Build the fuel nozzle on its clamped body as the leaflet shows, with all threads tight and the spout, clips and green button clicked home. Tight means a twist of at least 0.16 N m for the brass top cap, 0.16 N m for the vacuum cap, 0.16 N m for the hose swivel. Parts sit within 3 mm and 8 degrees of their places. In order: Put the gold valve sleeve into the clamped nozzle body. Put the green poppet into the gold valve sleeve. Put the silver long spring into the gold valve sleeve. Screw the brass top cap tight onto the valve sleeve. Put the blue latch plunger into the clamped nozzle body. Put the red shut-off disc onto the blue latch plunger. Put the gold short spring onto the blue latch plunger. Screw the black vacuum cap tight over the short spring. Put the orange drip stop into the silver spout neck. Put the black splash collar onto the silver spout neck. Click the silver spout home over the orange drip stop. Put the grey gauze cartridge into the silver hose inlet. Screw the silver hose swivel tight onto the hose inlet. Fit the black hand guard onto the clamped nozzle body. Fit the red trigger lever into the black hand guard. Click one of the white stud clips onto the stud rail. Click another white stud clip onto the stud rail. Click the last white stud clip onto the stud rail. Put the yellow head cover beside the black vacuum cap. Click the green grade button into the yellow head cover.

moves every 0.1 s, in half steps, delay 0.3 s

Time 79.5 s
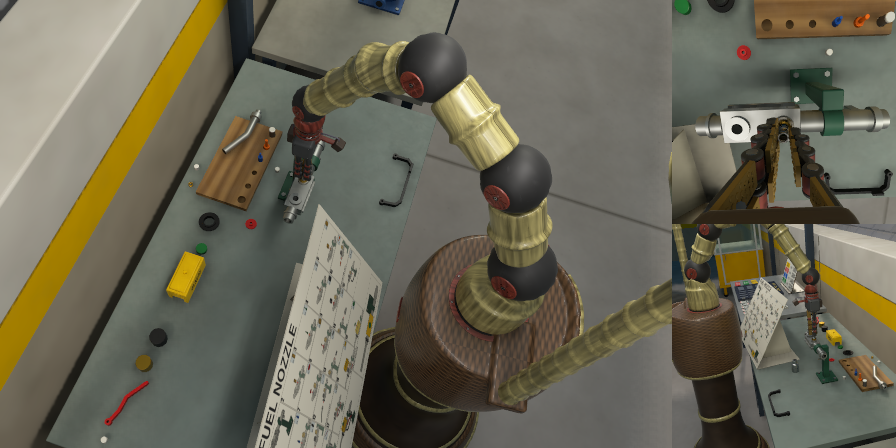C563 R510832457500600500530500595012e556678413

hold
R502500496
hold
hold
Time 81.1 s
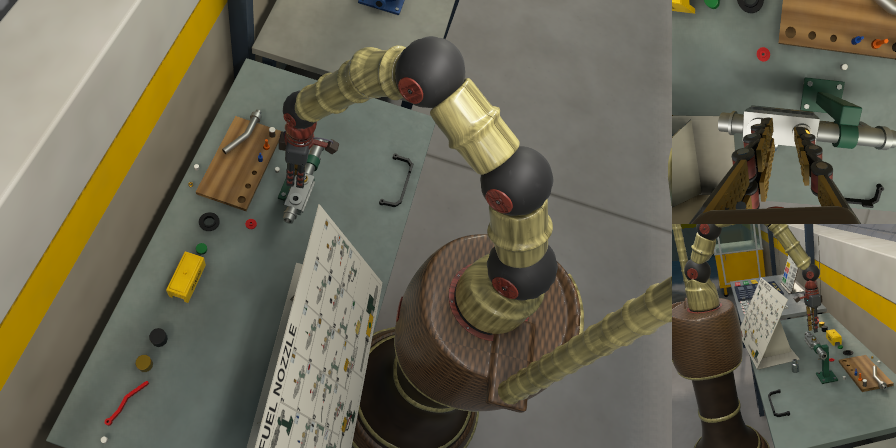C563 R501826446500600501505499600031e553674403

R419524403497432500500
R419540403498432501500
R419546403498432501500
R421548402498434501500
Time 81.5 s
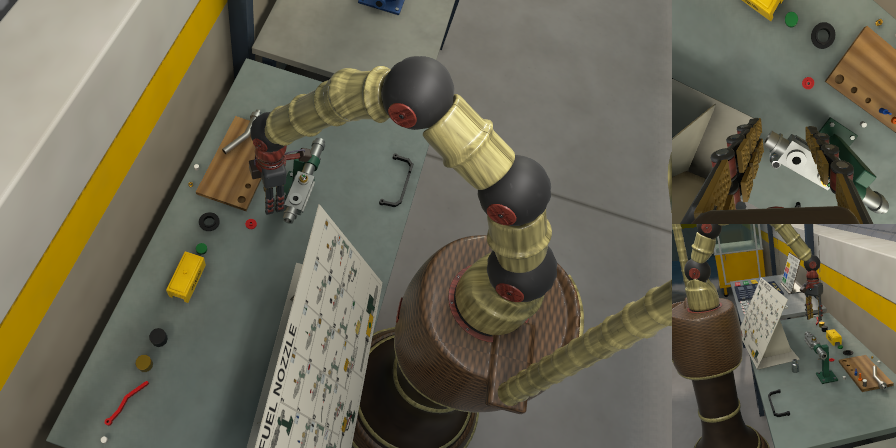C563 R487823429500600501463499593052e547674395

R419546403500434503500
R421546405500434503500
R421546405500432503500
R421548405498434501500
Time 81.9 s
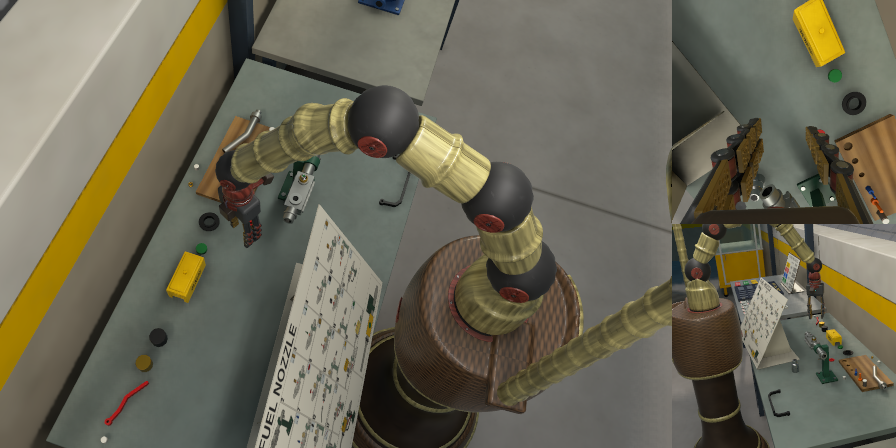C563 R469833407501600501421500561052e532684383

R419548406498436501500
R419548406498448501500
R419546406498462504500
R418544407498476504500
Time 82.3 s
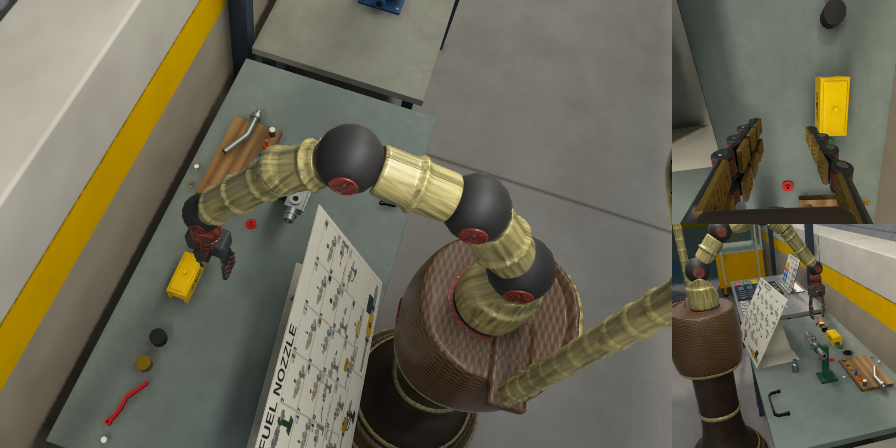C563 R452843387501600501402501519052e520696373

R418544407500486503500
R418544407498494501500
R418546407498496501500
R418546411497496502500
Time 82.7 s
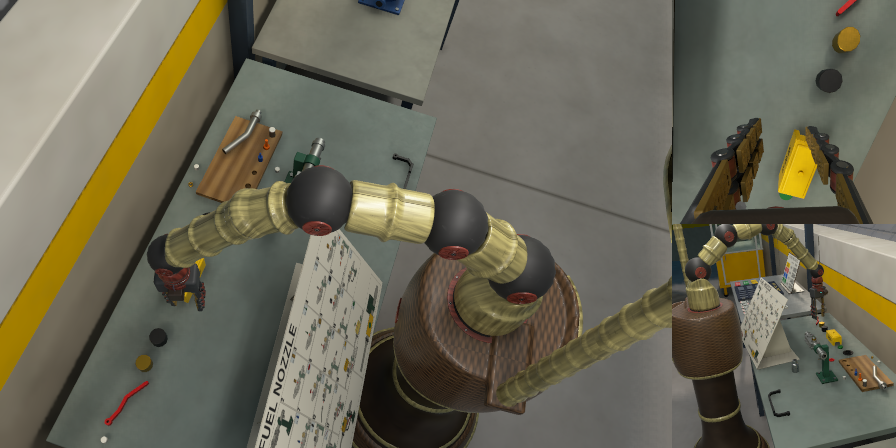C563 R438852370500600501400501496052e513707365

R426546418498494504500
R445544439
R465540459500498503500
R484530482
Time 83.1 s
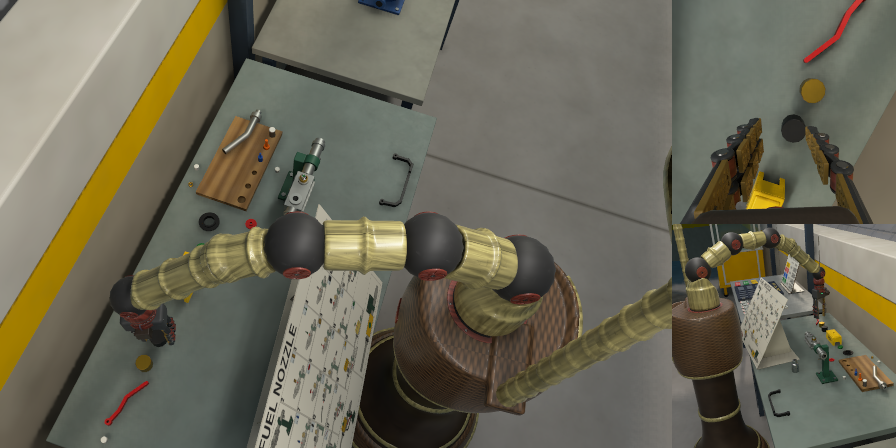C563 R419862348501600500400501490052e504733351

R496518495
R502506503
R504500505
hold
